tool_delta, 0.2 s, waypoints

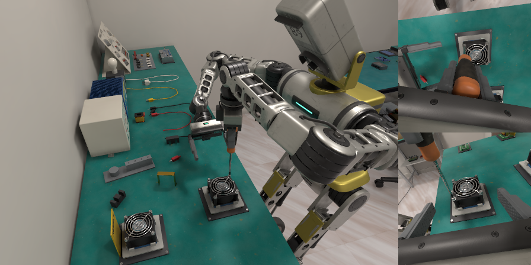R 29 569 654, 23 38 -90, -97 0 -25, 110. L 79 472 598, 0 100 0, -9 0 -100, 29. Base. Camera 694, -2 59 81, 100 3 0

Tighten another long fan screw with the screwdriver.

R500500500 L500500498500500455471 B500500500
